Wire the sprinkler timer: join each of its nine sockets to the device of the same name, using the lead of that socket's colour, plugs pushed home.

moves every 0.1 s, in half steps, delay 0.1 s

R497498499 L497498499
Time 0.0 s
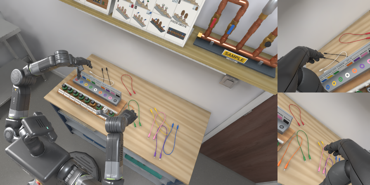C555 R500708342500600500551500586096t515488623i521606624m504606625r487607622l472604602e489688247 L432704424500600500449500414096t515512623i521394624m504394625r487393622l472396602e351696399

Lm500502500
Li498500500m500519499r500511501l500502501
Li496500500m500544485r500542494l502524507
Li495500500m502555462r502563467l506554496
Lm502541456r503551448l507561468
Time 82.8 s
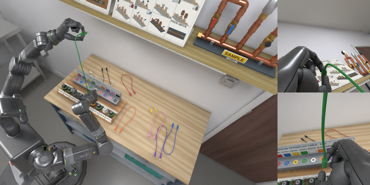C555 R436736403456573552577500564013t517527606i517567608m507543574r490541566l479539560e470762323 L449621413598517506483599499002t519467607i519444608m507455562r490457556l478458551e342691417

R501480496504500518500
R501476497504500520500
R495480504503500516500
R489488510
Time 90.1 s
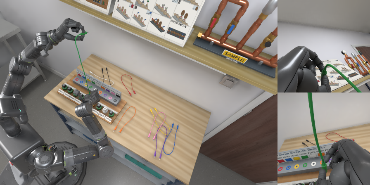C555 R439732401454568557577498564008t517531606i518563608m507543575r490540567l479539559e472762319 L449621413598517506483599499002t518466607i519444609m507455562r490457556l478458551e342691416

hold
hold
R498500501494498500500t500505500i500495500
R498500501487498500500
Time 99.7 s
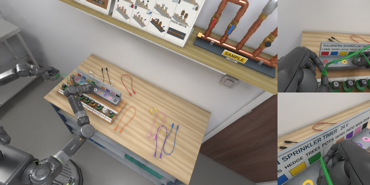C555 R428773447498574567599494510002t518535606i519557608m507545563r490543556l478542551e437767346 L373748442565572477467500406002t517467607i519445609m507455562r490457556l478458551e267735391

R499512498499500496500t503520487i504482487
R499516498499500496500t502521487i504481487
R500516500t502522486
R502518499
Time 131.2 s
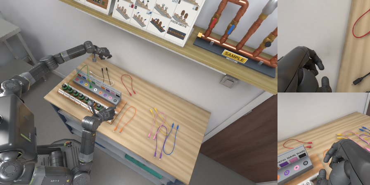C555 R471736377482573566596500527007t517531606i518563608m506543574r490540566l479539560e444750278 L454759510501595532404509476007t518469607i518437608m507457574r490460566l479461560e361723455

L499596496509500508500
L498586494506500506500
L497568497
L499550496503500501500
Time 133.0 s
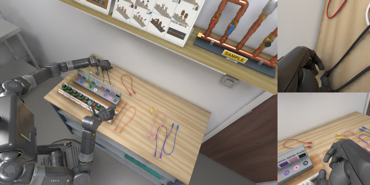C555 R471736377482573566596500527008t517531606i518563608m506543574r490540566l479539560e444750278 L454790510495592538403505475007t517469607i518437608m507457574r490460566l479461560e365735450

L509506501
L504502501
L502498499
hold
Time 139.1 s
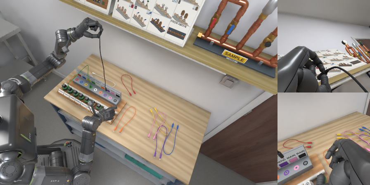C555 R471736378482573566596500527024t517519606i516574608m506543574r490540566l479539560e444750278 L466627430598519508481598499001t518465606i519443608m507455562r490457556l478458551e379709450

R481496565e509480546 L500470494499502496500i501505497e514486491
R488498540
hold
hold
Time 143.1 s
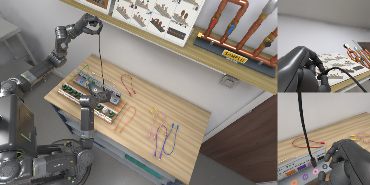C555 R463737407482579559596502527012t517527606i518565607m506543574r490540566l479539559e446739302 L467623430598517506483598499001t517465606i519443608m507455562r490457556l478458551e381705449

Rm500500501r500500501
hold
Rl500501500
hold
hold
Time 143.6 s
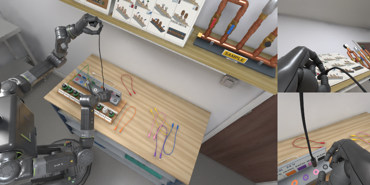C555 R463737407482579559596502527013t517527606i517567608m506543574r490540567l478539560e445738303 L467623429598517506483598499001t517465606i519443608m507455562r490457556l478458551e381705449

R497494499507500496500
R499492503514498491500
R498490507520498485500
R497488511526498483500
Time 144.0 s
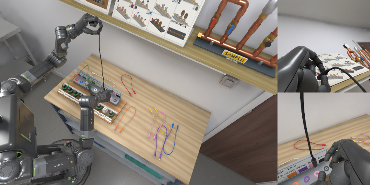C555 R463736408484577562596498527013t517527606i517567608m506543574r490540567l478539560e445740302 L467623429598517506483598499001t517465606i519443608m507455562r490457556l478458551e381705449

R493492517523498486500
R492494521514498491500
R492496521
R494498515
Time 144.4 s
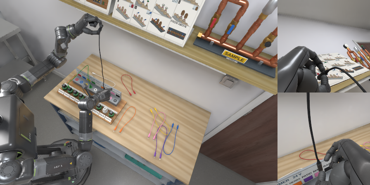C555 R463734412490568572595484527013t517527606i517567608m506543574r490540567l478539560e443745301 L467623429598517506483598499001t517465606i519443608m507455562r490457556l478458551e381705449

R497498505
hold
hold
hold
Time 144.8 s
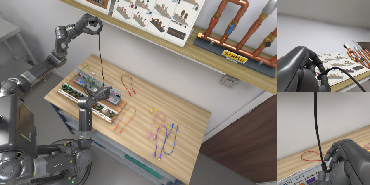C555 R462734414491568573595484527013t517527606i517567608m506543574r490540567l478539560e442745302 L467623430598517506483598499001t517465606i519443608m507455562r490457556l478458551e381705449

hold
R501502502492500503500t500505500i500495500
R503506508485500507500 Lt502495498
R502504506i501495500e507476515
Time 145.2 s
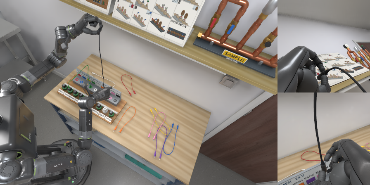C555 R462735414490569571595485528012t517528606i517566608m506543574r490540567l478539560e442744303 L467623429598517506483598499001t517465606i519443608m507455562r490457556l478458551e381705449

Ri501495500
Ri501495500
R499498496500500500500t500502500i500495500
Rt500503500i500495500
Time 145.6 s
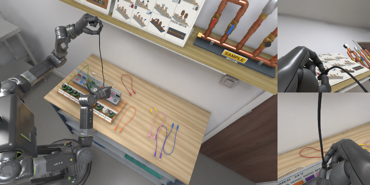C555 R463736415488572568595489528004t517532606i519560608m506543574r490540567l478539560e443741304 L467623430598517506483598499001t519465606i519443608m507455562r490457556l478458551e381705449

Rt500504500i500495500
Rt501501499i501497498r500500499
Rt501506496i501493495m500500497r500500497l501500498
Rt502511493i503489492
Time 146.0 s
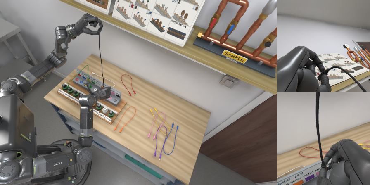C555 R463736415488572568595489528002t517533607i518557609m506543574r490540566l478539560e443741305 L467623429598517506483598499001t519465606i519443608m507455562r490457556l478458551e381705449

Rt501512493m500500497r500500497l501500497
Rt502513494i501488493m500500497r500500497
Rm500500497r500500497l501500497
Rt504510496m500500497r500500497
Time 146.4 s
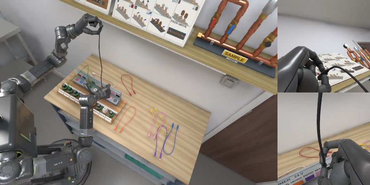C555 R463736415488572568595489528000t516536604i524555607m506543571r490540563l479539557e443741305 L467623429598517506483598499001t519465606i519443608m507455562r490457556l478458551e381705449

Rt503507497i501491495m500500497r500500497l500500498
Rt502505498i501494497m500500497l500500498
Rt501505498m500500497r500501497l500500498
Rm500500497l500501498
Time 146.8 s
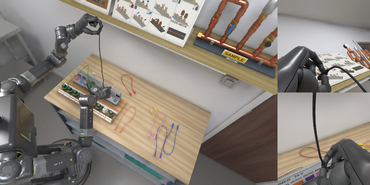C555 R463736415488572568595489528000t518534606i518556608m506543567r490540559l479539554e443741305 L467623429598517506483598499001t519465606i519443608m507455562r490457556l478458551e381705449

Rm500501498
Rt501506497m500501498r499501499l500501499 B500496506
Rm500501499l500501499 B500488516
R498496494m500501499r500501499 B499477529
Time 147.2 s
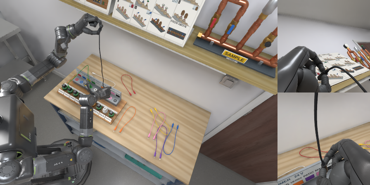C555 R462736416488573568595489529001t518534606i519556608m506544563r490541557l479540552e443741305 L466623430598517507483598499001t519465606i519443608m507455562r490457556l478458551e381705448

Rt501507497i502493496r500501499l500501499 B499468540
B500460551
Rr500501499 B501453560
Rt501508496 B501447568
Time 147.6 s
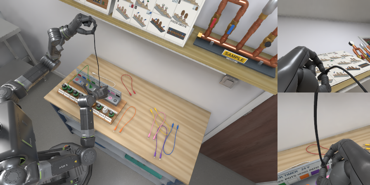C555 R456736415480572566591489539001t518534606i520556608m506545563r490542556l478542551e450741302 L458622429597517518483598497001t519465606i519443608m507455562r490457556l478458551e372705438

Ri500492495 B501444573
B501443575
B501442577
Lt500495498 B501442576
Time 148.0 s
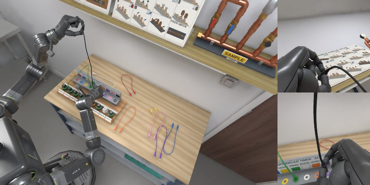C555 R444736413467572560581489558001t518534606i519556608m506545563r490543556l478542551e462741302 L443623428591517539484598493001t519465606i519443608m507455562r490457556l478458551e357705418

B502444573
B501448567
B501453560
B500460552
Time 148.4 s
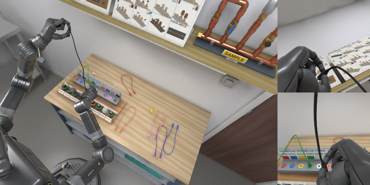C555 R433735408454572552566489574001t518534606i519556608m506545563r490543556l478542551e474741304 L429622422580517557486598490001t518465606i519443608m507455562r490457556l478458551e346705394

B500469541
B499478529
B500487516
hold
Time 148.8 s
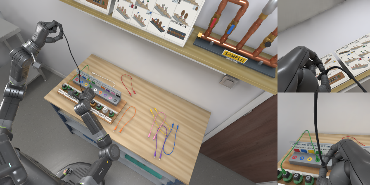C555 R427736404448572545556489582001t518534606i519556608m506545563r490543556l478542551e481741307 L422622418572518567487598488001t518465606i519443608m507455562r490457556l478458551e342705379

hold
hold
hold
hold
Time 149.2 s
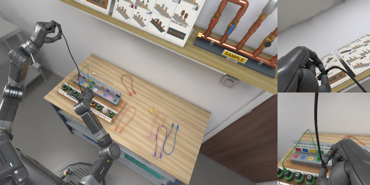C555 R426736405448573545555489583001t518534606i519556608m506545563r490543556l478542551e482741307 L420623419571518568487598488001t518465606i519443608m507455562r490457556l478458551e342705378

hold
hold
L501498497
hold
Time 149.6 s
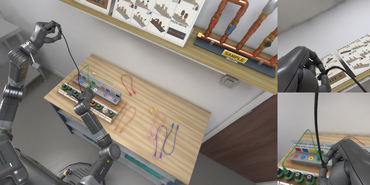C555 R426736404448572545555489583001t518534606i519556608m506545563r490543556l478542551e482741307 L421622418571517568487598488001t518465606i519443608m507455562r490457556l478458551e343705378

hold
hold
R508498497500502500500 L504508499496502501500
R517502501500506500500 L505520503492504501500
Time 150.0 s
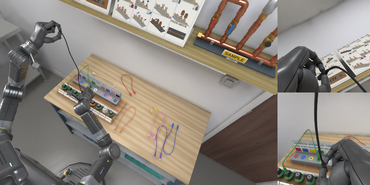C555 R426736405448572545555489583001t518534606i519556608m506545563r490543556l478542551e482741307 L420623418571517568487598488001t518465606i519443608m507455562r490457556l478458551e342705378

R528506503500512500500 L508540510485506501500
R538508506499516503500 L510556518480510502500
R547510510499520503500 L512574523474512504500
R556512511498522501500 L513586527470514504500
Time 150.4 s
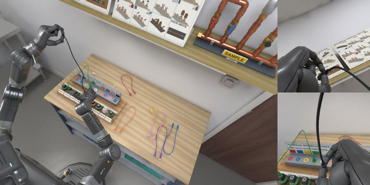C555 R431737406451572548561489579001t518534606i519556608m506545563r490543556l478542551e483742306 L422631421574525562486597479001t518465606i519443608m507455562r490457556l478458551e341709378

R558514510498524501500 L516592529468514504500
R559514512499524503500 L516592529466512505500
R559514512499524503500 L515590527466510505500
R560514510498524501500t500508496i502491495 L513590527466510505500
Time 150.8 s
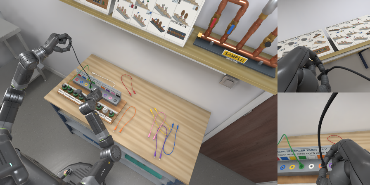C555 R443740409458572555573491568001t518534606i519556608m506545563r490543556l478542551e483743305 L425651427578540548480589459001t518465606i519443608m507455562r490457556l478458551e338716377

R558514510498524501500e506496500 L514592529466510505500
R559514512500524500500 L513592527466508505500
R557512513501524502500 L513590521468506506500e494520494
R558512510499524503500 L511592513468506506500e491520492
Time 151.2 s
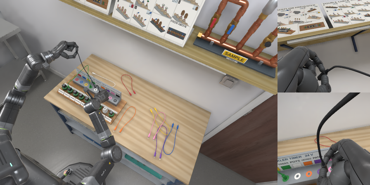C555 R456744412467573560584493554001t517534606i519556608m506545563r490543556l478542551e485743305 L428671433580552531474576441001t518465606i519443608m507455562r490457556l478458551e336721375

R556512511499524503500 L506590498468504506500e486522490
R556514511499524503500 L502592487466504507500
R556514511501524502500t500509495 L498590473466504507500
R556516511500524500500i501490494 L496590468467502509500
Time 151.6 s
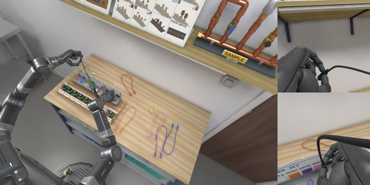C555 R468747415477573564592495539001t517534606i519556608m506545563r490543556l478542551e484742305 L429691433578561515468559426001t518465606i519443608m507455562r490457556l478458551e334726373

R549520509498526501500t501510495 L496592461467500509500
R538528506499524503500 L496590461467500509500
R522538503501522502500 L494590462470500510500
R513546500501520502500e487500506 L494590462470498510500t500495498
